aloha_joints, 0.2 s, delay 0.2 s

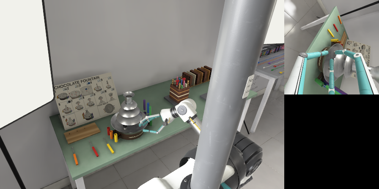R joints 6 34 9 120 66 -77 9, 585 -281 139, 57 55 -61, 76 -9 64, 29, tips 0 -20 199, 18 10 200, -18 10 200. Torso joints 390. Base. Camera -152 229 907, 70 -48 -52, -56 -83 1
[0.098, 0.599, 0.154, 2.090, 1.152, -1.342, 0.155, 0.16, 0.000, -0.020, 0.199, 0.018, 0.010, 0.200, -0.018, 0.010, 0.200, 0.390, 0.000, 0.000, 0.000]

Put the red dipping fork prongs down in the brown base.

[0.527, 0.579, -0.518, 2.083, 0.806, -1.614, -0.020, 0.17, 0.000, -0.020, 0.199, 0.018, 0.010, 0.200, -0.018, 0.010, 0.200, 0.390, 0.000, 0.000, 0.000]
